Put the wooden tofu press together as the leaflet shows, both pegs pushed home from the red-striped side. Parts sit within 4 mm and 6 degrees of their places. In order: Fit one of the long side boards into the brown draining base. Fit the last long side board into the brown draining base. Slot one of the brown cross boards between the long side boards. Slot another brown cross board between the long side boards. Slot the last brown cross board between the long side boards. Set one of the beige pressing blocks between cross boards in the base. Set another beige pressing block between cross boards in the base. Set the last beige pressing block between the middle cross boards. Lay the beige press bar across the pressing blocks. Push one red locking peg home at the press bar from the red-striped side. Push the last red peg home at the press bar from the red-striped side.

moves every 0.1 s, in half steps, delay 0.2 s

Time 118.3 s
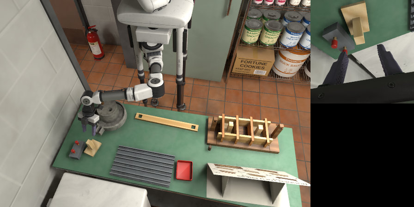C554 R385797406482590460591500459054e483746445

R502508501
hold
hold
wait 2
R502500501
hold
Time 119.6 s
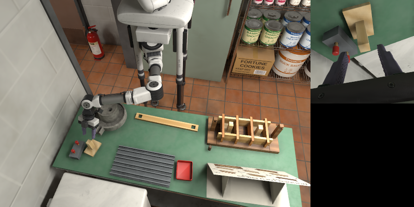C554 R384803404481589459591500458054e483748444

R490538482
R493528486
R497516491
R499506497
hold
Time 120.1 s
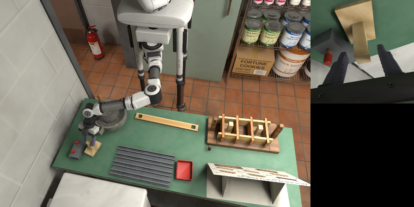C554 R382813398480589459591501458054e481755443

hold
R500500500500500500460
R500500500500500500460
R500500500500500500460
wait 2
R500500500500500500461
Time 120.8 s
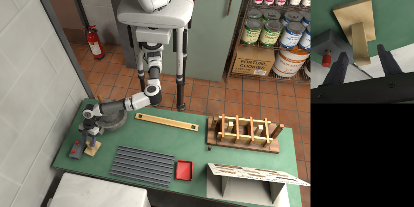C554 R382814398480589459591501458053e480755443

hold
hold
R500496500
R500474500
R500446500
R507416500501498498500e500456507
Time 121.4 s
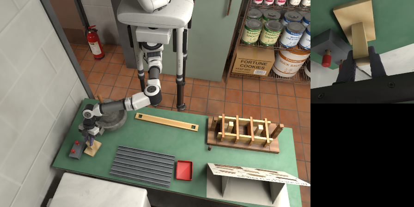C554 R382814398480589459591501458023e480755443

R516402501501496498500e510444511
R546410504501496498500e533450512
R578430506502496497500e562462515
R599454505502496497500e583472519
R607470508502496497500e593480523
